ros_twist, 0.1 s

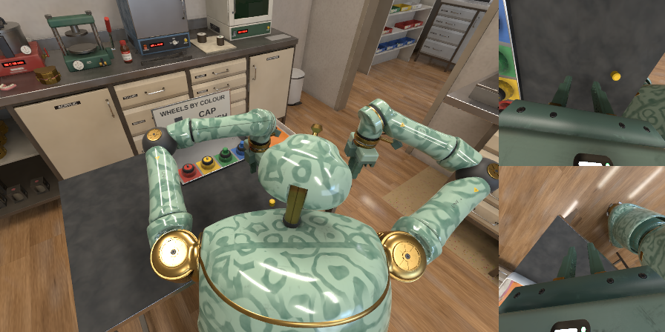R 443 -254 129, 0 0 -100, -100 0 0, 22. L 480 51 81, 0 0 -100, -85 -53 0, 38. Base. Camera -129 101 691, 73 -3 -68, -2 -100 2

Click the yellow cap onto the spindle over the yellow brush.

right_twist: {linear: {x: 0.000, y: 0.000, z: 0.000}, angular: {x: 0.00, y: 0.00, z: 0.00}}
right_gripper: {position: 0.022}
left_twist: {linear: {x: -0.145, y: -0.108, z: -0.013}, angular: {x: 0.00, y: 0.00, z: 0.00}}
left_gripper: {position: 0.038}
cmd_vel: {linear: {x: 0.000, y: 0.000}, angular: {z: 0.00}}
